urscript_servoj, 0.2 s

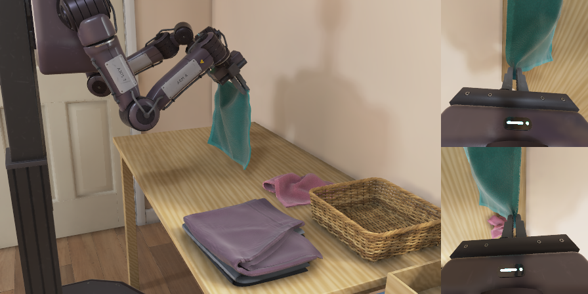R joints 20 3 -9 109 -60 -91 -21, 575 -118 310, 62 0 -79, 79 0 62, 5. L joints 17 11 -25 113 6 -89 -69, 575 118 309, 61 1 -79, -79 0 -61, 7. Torso joints 853. Base. Camera -92 -1454 623, 38 87 -33, 92 -40 1
servoj([0.3438, 0.0442, -0.1594, 1.9049, -1.0431, -1.5799, -0.3644]) # right
rq_move(244) # right
servoj([0.2922, 0.1855, -0.4335, 1.9719, 0.1085, -1.5614, -1.2100]) # left
rq_move(238) # left
set_torso([0.853])
set_base([0.000, 0.000, 0.0000])

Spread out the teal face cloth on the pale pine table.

servoj([0.3445, 0.0506, -0.1666, 1.9042, -1.0401, -1.5755, -0.3578]) # right
rq_move(249) # right
rq_move(243) # left
